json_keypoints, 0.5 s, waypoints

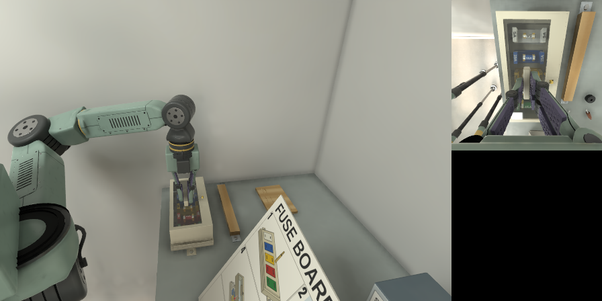R 554 139 92, 0 0 -100, 91 -41 0, 12. Base. Camera 317 -375 524, 52 72 -46, 81 -58 2
{"arm": {"points": [553.7, 139.0, 211.6, 539.5, 145.5, 91.6, 568.2, 132.5, 91.6]}, "base": [0.0, 0.0, 0.000]}

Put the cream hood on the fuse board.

{"arm": {"points": [553.5, 139.2, 204.2, 532.7, 148.7, 84.0, 575.4, 129.3, 84.3]}, "base": [-0.2, -0.4, 0.000]}
